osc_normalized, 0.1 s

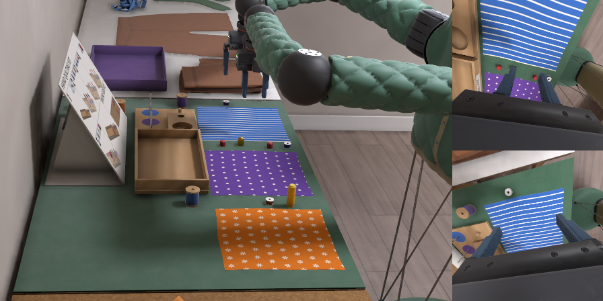R 558 -473 134, 0 0 -100, -99 11 0, 107. L 579 -283 137, 0 0 -100, -99 11 0, 44. Camera 1134 1622 891, -22 -88 -43, -97 22 6

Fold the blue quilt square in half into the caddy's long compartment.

[0.010, -0.003, -0.075, 0.000, 0.000, 0.000, -0.53, 0.013, -0.005, -0.079, 0.001, 0.001, -0.007, 0.19]
